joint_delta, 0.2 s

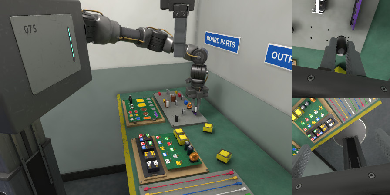R joints 151 -7 -132 96 -30 55 -159, 458 8 489, 0 0 -100, 0 -100 0, 110. L joints 70 52 -88 62 -72 -5 30, 537 518 69, 0 0 -100, 94 35 0, 17. Torso joints 838. Base. Camera 473 -439 564, -20 89 -42, 98 20 -3

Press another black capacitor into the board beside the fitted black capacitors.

L495595496658501488385483
